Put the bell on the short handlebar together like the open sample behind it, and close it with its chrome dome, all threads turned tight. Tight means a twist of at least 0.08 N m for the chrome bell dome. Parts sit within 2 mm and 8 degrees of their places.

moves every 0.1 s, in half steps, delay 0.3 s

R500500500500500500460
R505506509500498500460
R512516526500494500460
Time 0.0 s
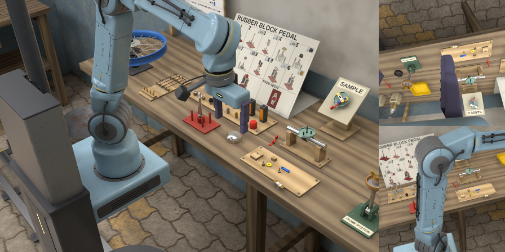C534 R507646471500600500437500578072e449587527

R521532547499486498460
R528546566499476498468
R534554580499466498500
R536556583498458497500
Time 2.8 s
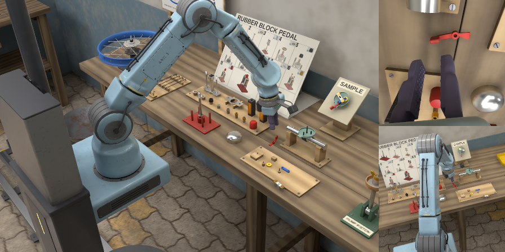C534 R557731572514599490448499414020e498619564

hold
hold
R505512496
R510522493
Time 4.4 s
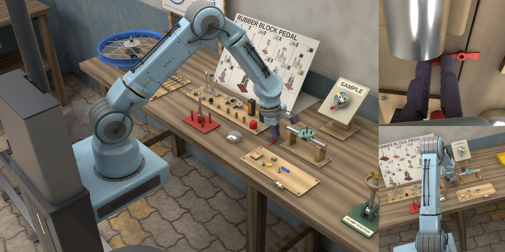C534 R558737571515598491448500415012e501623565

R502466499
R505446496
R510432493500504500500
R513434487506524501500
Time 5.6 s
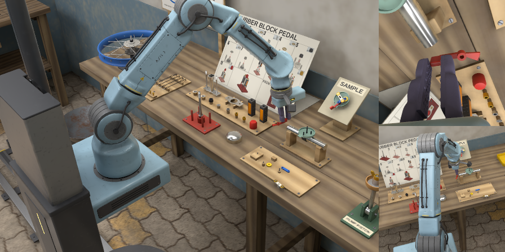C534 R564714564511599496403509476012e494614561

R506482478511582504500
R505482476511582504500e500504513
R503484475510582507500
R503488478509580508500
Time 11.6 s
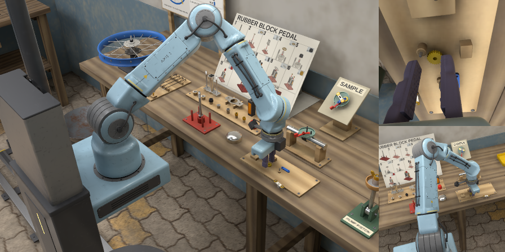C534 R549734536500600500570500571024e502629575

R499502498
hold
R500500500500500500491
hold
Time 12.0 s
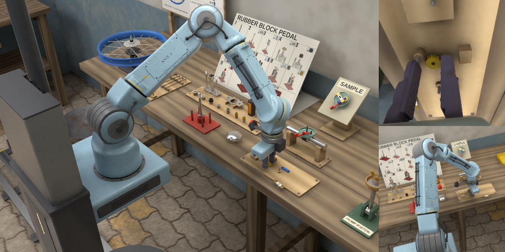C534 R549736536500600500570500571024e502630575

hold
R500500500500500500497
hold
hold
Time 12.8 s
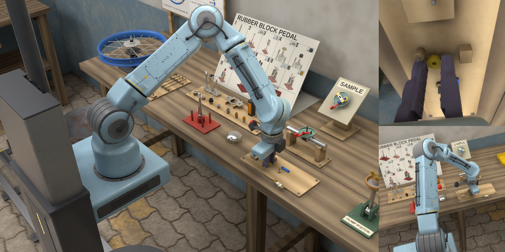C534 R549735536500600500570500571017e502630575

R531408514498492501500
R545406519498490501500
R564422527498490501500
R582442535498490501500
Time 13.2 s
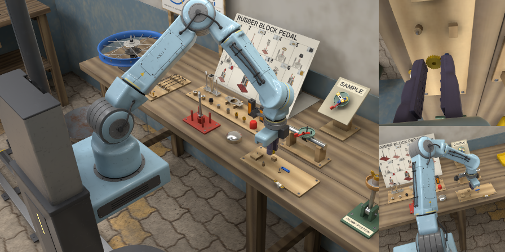C534 R553719538500600500567500574017e496623576

R596468542498488501500
R597490541498488501500
R582514535
R560528525501498502500
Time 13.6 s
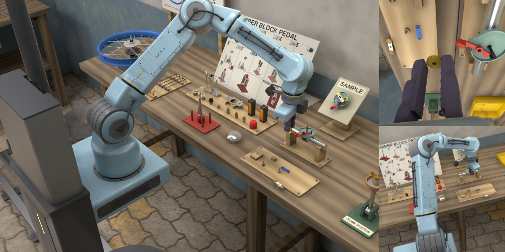C534 R567706544499600498562502579017e497623575

R534528514e527542499
R512522503502498499500
R503512500
hold
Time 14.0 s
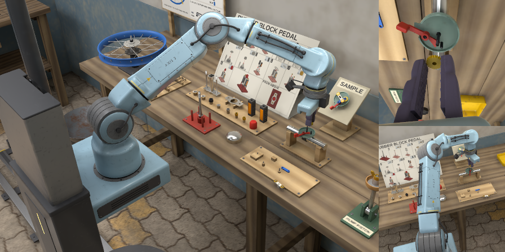C534 R583709550497600497558504582017e508637573

R500502500
hold
R500502500
R500512500
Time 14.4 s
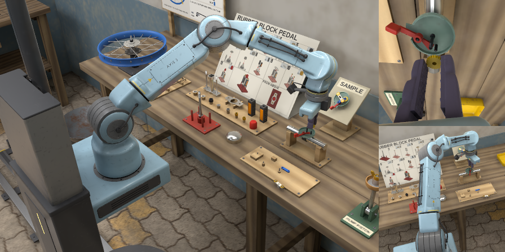C534 R583710550498600498557503582016e508638573

R498522501
R498522501
R500514500
R500506500
hold
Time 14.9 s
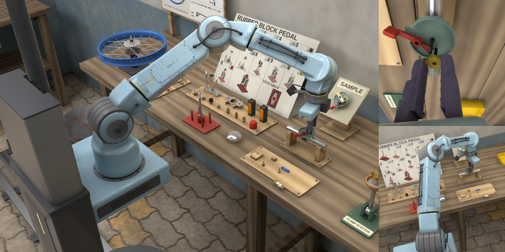C534 R583713551498600498557503582016e509639573

hold
R500508500
R500514500501500502505
R500510500
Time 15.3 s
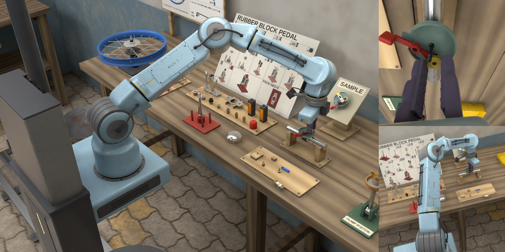C534 R583715551498600498557503582016e509640574

R500504500
hold
hold
hold
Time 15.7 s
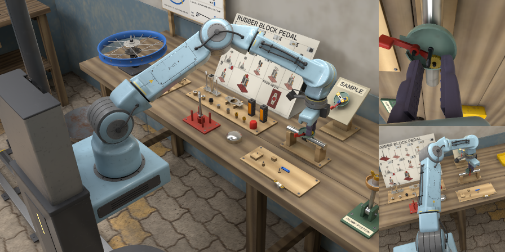C534 R583717551498600498557503582022e510641573

R501498502
R501496502
R501480502
R496462498501496502500
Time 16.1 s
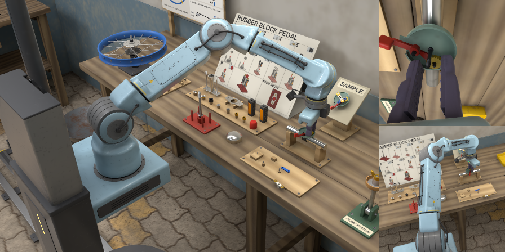C534 R583717551498600498557503582022e510641573

R477452483501476502500
R452454467502452499518
R431478452502432499500
R424508447503422500500
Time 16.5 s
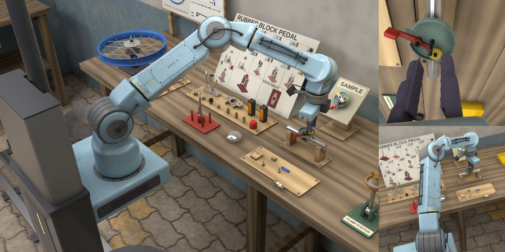C534 R582710549497600499551503586022e508636572

R426532446503418500500e471446459
R429546451502418499500e480460457
R448566465502418499500e499482456
R465580474502420499500
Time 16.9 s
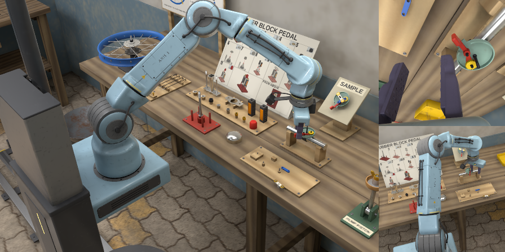C534 R566710538498600500496500600040e499620564

R482582486502438499500
R491576495500458497500
R496558498499478498500
R499532498
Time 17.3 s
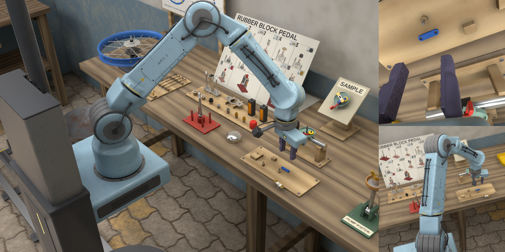C534 R557726532499600500443499582040e502620554

R500512500
hold
hold
R500500500
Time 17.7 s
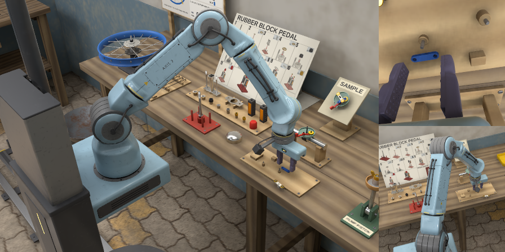C534 R557735532500600500435500576040e505624552

hold
R500506497
R499512496503500500500
R502512496
R502508496500500500500
hold
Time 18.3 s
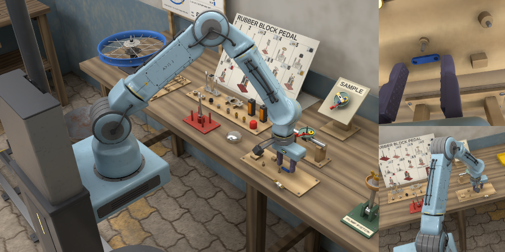C534 R557736532500600500435500576040e506624551

hold
R500500500500500500491
hold
hold
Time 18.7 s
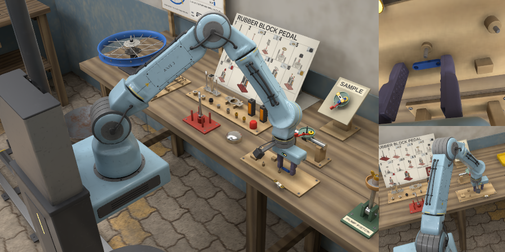C534 R557737531500600500435500576040e507625551

R500500500500500500497
hold
hold
hold
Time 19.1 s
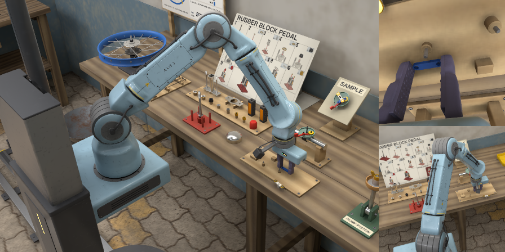C534 R557737531500600500435500576032e507625551

hold
R500486500
R501468502500498500500
R502448503500486500500
R505432506500470500500
R510414510500448500500e462456494
R517408515500434500500
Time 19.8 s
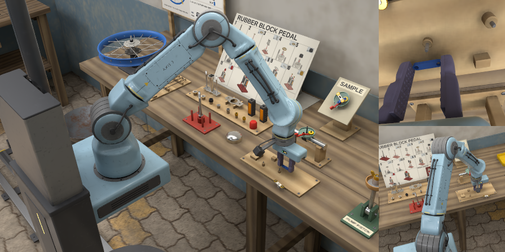C534 R557733531500600500434500575032e504621551

R531414527500428500500
R542432538500430500500
R557456552500430500500
R560482555500438500500
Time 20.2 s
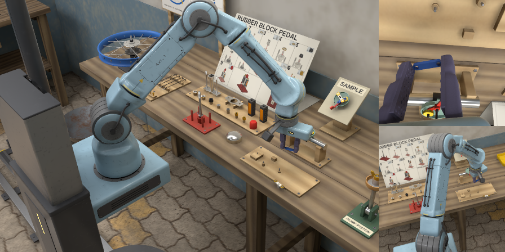C534 R560714534500600500410500543032e497613549

R550510545500458500500
R534526534500480500500
R516526518500494500500
R505516506
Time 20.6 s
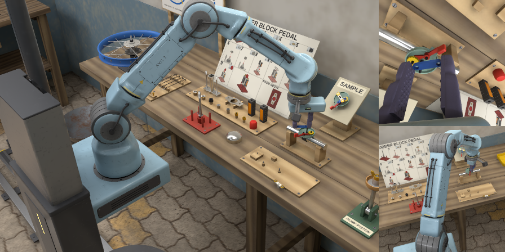C534 R572706545500600500400500494032e501618549

R501508502
hold
hold
hold
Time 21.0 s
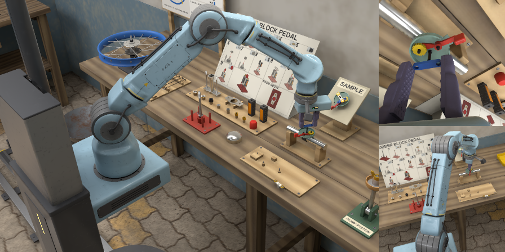C534 R575711548500600499401500489032e504621550

R499510498
R499520496
R499522496
R500518497
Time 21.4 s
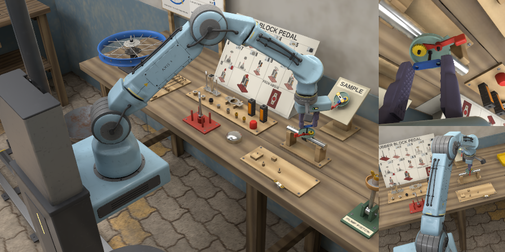C534 R575712548500600500401500489032e504621550

R502512499
R500508500
R499504498
hold
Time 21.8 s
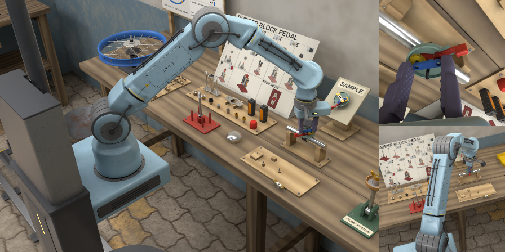C534 R575716548500600500401500489032e505623550

hold
R500500500500500500505
hold
hold
hold
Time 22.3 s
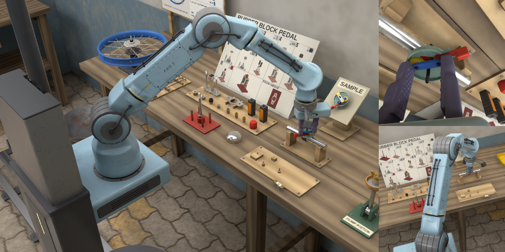C534 R575716547500600500401500489032e506623550

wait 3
R497496500
R497480500
R498464497
R487454477500496500500
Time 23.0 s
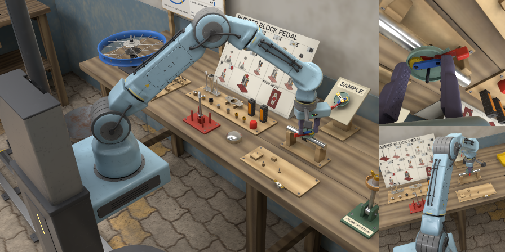C534 R575716547500600500401500489037e505623550

R472454454500490503478e470464480
R458474432498482504500
R450502422496478505500
R447514412496478505500
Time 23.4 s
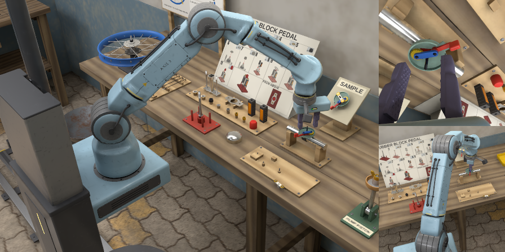C534 R572707542499600499401499485036e501617547

R446518413499478506500
R449528418499476506500
R454542424499476506500
R462564444498478507500
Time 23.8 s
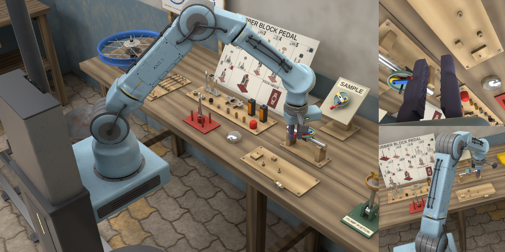C534 R560709524496600497405495469015e496611537

R472582464498480504500
R484584482500484503500
R490574490500492503500
R498550497
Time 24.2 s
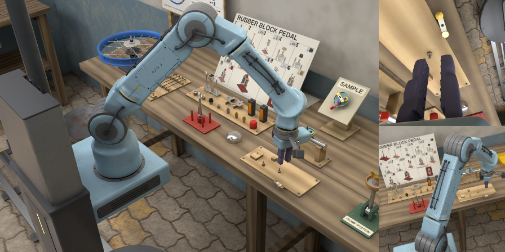C534 R552722512493600495412491453015e499614529

R499528498
R499512498
hold
hold
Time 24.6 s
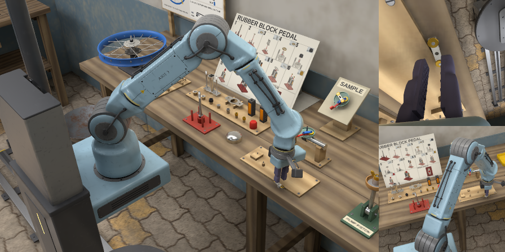C534 R551734510491599495414490450015e505621527

hold
R500508500505498491500
R500516500512496483500
R500512497509498488500
R501508502
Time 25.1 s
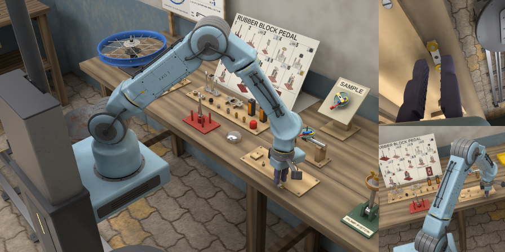C534 R551735510492600495414491450015e504621526

Re503502508
hold
hold
R502500499499500498493
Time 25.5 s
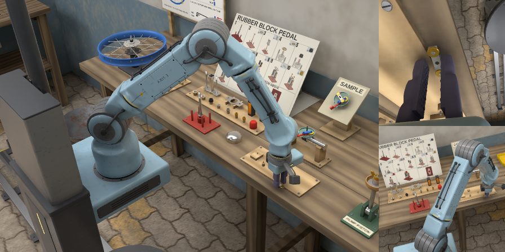C534 R551737510499600500414499449015e504621523

hold
hold
R500500500500500500497
hold
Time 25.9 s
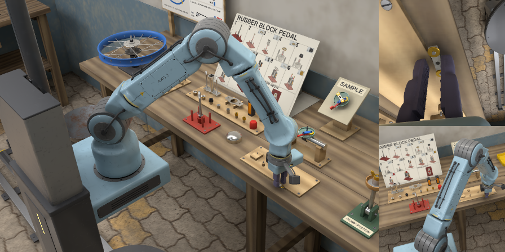C534 R551737510500600500414500449013e504621523

hold
hold
hold
R500484500
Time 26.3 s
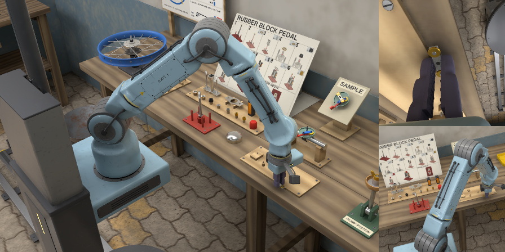C534 R551737510500600499414500448008e504620523

R501464502
R505442509500504500500
R512424519500510500500
R520408530500514500500
R528402539500518500500
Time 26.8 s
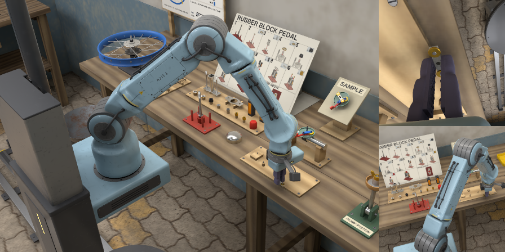C534 R551732511500600500414500449008e500616524

R535412552500522500500
R544426564501522502500
R553452578501520502500
R560476588500520500500e524524557
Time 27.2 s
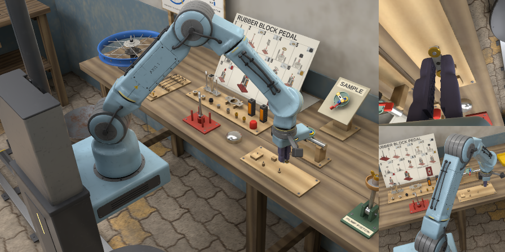C534 R556712518501600500408500460008e493609532

R564490592498520501500
R561500589500520500500
R549514571500514500500
R535526552499506498500
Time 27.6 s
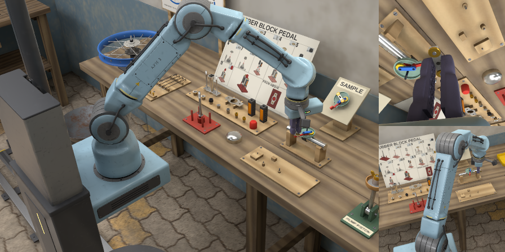C534 R568702536500600500403500475008e498613543

R519526528
R506518508
R501510502
hold
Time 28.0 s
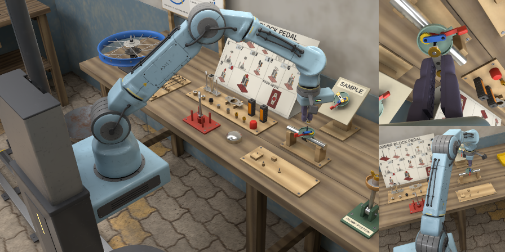C534 R578706550500600499401500483008e504621550

hold
hold
R499506498501500502500
R499510498
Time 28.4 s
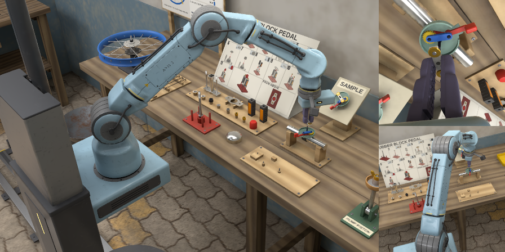C534 R578707550501600499401501483008e504622550

R499512498
R500508500
R500504500
hold
hold
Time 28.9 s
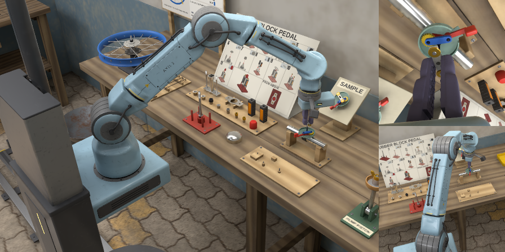C534 R578709550500600500401500483008e505622550

hold
R500512500
R500524500
R500526500
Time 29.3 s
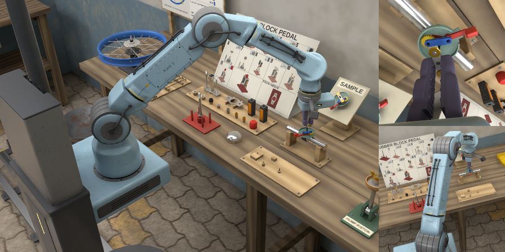C534 R578710550500600500401500483008e505622550

R500520500500500500505
R500510500
hold
hold
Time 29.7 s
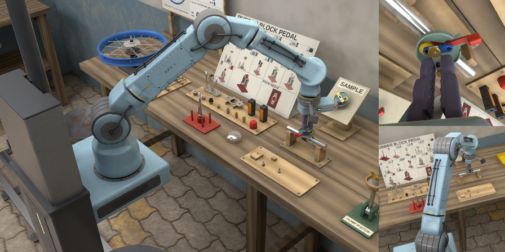C534 R578714550500600500401500483008e507624550

hold
hold
hold
hold
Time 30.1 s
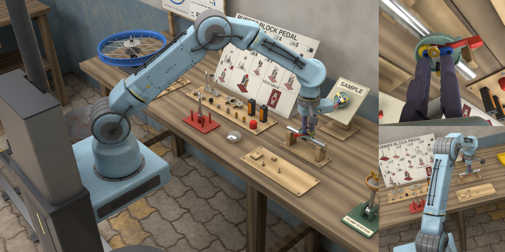C534 R578715550500600500401500483013e507625550

R499496498
R497478500
R491458502499498498540
R463454514500494500540
R428462525500490500540
R406482532500488500540
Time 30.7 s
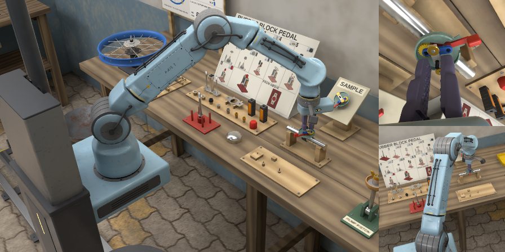C534 R578712550500600500401500483013e505622550

R400502534500486500530
R394512536500484500500e438452518
R394512536498484501500
R397512536500486503500
